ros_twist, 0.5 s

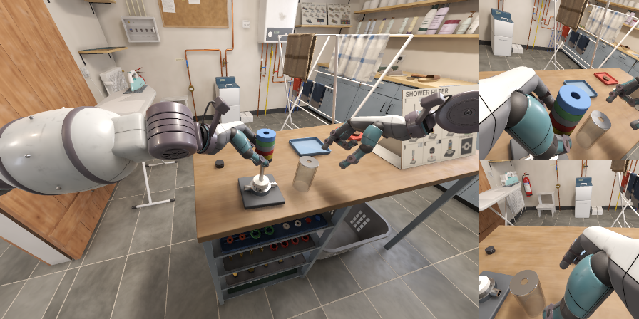R 650 -324 996, -4 57 -82, 100 8 0, 49, tips 21 11 153, 21 105 155, 9 55 92. L 624 -88 1017, -7 -76 -65, -100 8 1, 24, tips 22 -27 153, 22 -88 154, 9 -56 78. Base. Camera 254 -5 1285, 80 -4 -61, -5 -100 0

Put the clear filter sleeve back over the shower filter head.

right_twist: {linear: {x: -0.005, y: 0.050, z: -0.023}, angular: {x: 0.00, y: 0.00, z: 0.00}}
right_gripper: {position: 0.049}
right_thumb: {thumb_x: 0.000, thumb_y: 0.000, thumb_z: 0.000}
right_index: {index_x: 0.000, index_y: 0.000, index_z: 0.000}
right_middle: {middle_x: 0.000, middle_y: 0.000, middle_z: 0.000}
left_twist: {linear: {x: -0.001, y: 0.000, z: -0.044}, angular: {x: 0.00, y: 0.00, z: 0.00}}
left_gripper: {position: 0.009}
left_thumb: {thumb_x: 0.000, thumb_y: 0.000, thumb_z: 0.000}
left_index: {index_x: 0.000, index_y: 0.000, index_z: 0.000}
left_middle: {middle_x: 0.000, middle_y: 0.000, middle_z: 0.000}
cmd_vel: {linear: {x: 0.000, y: 0.000}, angular: {z: 0.000}}
